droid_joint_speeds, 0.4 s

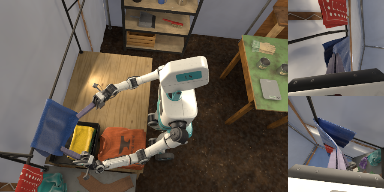R joints 61 -4 -34 88 -150 39 88, 634 150 1273, 67 73 14, 24 -3 -97, 3. L joints 43 15 9 68 -41 37 -35, 712 323 1234, 66 -28 70, -71 7 70, 3. Torso joints 336. Base. Camera 341 550 2304, -7 -45 -89, -100 4 6

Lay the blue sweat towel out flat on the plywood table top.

[-0.01, -0.01, 0.01, 0.02, -0.02, 0.02, 0.02, 1.00, 0.00, -0.17, 0.32, 0.15, -0.70, 0.09, 0.52, 1.00, 0.002, 0.000, 0.000, 0.000]
